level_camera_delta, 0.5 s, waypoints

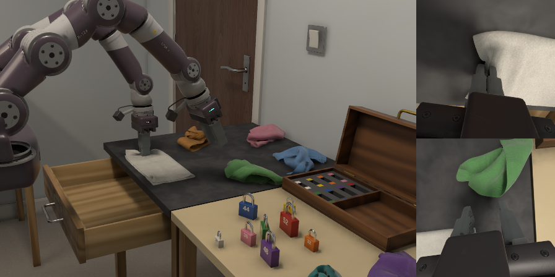R 33 420 1277, 40 90 17, 53 -7 -85, 41. L -196 529 1463, 4 100 -7, 47 -9 -88, 6. Base. Camera 1363, 1 31 95, 100 -2 0

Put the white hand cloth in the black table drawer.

R500500500 L503476495499501499499 B500500500
